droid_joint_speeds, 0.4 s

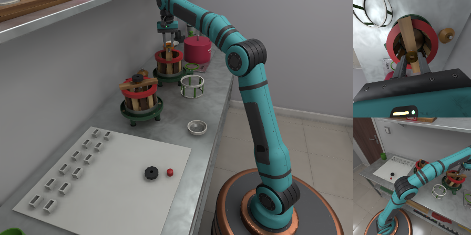R joints 70 25 57 0 97 33, 346 -784 1049, 0 -1 -100, 97 -22 0, 29. Base. Camera 600 414 1499, -18 -76 -62, -97 25 -2

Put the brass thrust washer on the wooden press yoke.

[0.00, -0.02, 0.10, 0.00, -0.08, 0.00, 1.00, 0.000, 0.000, 0.000]
